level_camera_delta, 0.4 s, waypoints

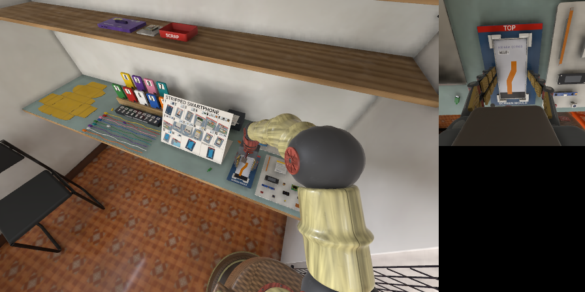R 144 777 463, 0 100 0, 92 1 -38, 78. Camera 1609, 0 79 61, 100 0 0

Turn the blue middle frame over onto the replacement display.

R499488500
